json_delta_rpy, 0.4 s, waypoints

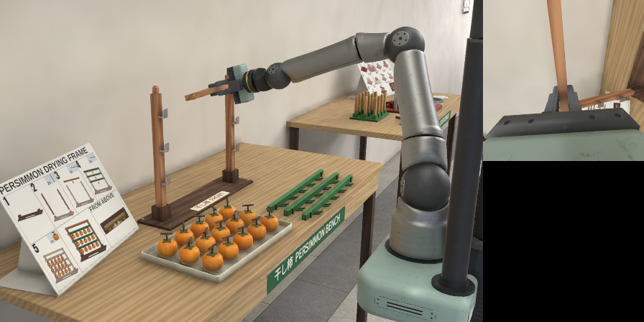R 725 -138 410, 97 6 -25, -25 -2 -97, 15. Base. Camera -226 1328 714, 48 -83 -29, -86 -50 0

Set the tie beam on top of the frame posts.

{"arm": {"position": {"x": 67.3, "y": 22.3, "z": 46.7}, "rotation": {"roll": 1.2, "pitch": -13.6, "yaw": -3.3}, "grip": 0.00}, "base": {"forward": -0.1, "left": 0.0, "turn_left": 0.0}}
